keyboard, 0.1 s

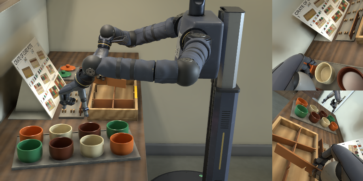R -149 637 1774, 0 100 0, -33 0 -95, 0, tips 15 39 124, 24 53 126, 6 54 125, -11 43 56, -22 42 50. L -215 610 1336, 0 100 0, 83 0 -56, 66, tips 15 9 124, 15 -102 125, 7 -43 74, -10 -40 66, -21 -39 60. Base. Camera 762, 1 37 93, 100 -2 0

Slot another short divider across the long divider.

R> d7 s2 q4 L> x1
